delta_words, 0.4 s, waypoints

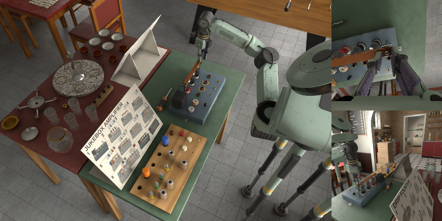R 188 1027 1170, 0 100 0, 65 0 76, 21. Base. Camera 1189, -1 79 61, 100 2 0

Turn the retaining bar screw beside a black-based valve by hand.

R close 20 B500500500
